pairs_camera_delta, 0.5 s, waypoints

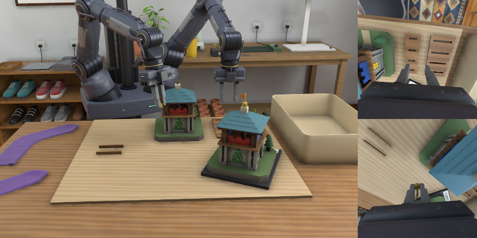R -65 -57 1200, 14 95 27, 69 -29 67, 13. L 196 -83 1355, 2 92 38, 100 -3 2, 40. Base. Camera 588, -2 -92 -38

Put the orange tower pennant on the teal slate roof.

R: position x=+13 y=-54 z=+4 rotation rx=+0.8 ry=+41.7 rz=+17.5 grip=-13 | base forward=+0 left=+0 turn_left=+0.0
